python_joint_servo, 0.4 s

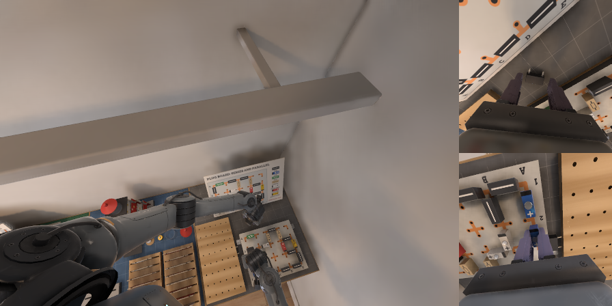R joints -6 17 -47 85 -18 -67 18, 234 -76 44, 0 0 -100, -73 68 0, 15. L joints 29 1 -63 45 -43 -50 -87, 394 15 41, 0 1 -100, -3 -100 -1, 52. Torso joints 786. Base. Camera 216 35 1020, 42 26 -87, 54 -84 0
right.servo_j([-0.102, 0.292, -0.824, 1.478, -0.312, -1.171, 0.321])
right.gripper.move(0.015)
left.servo_j([0.508, 0.021, -1.091, 0.782, -0.753, -0.874, -1.524])
left.gripper.move(0.052)
torso.move(0.786)
base.move(0.000, 0.000, 0.000)

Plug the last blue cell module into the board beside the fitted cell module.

right.servo_j([-0.086, 0.283, -0.841, 1.433, -0.295, -1.141, 0.316])
right.gripper.move(0.000)
left.servo_j([0.508, 0.024, -1.090, 0.786, -0.756, -0.876, -1.522])
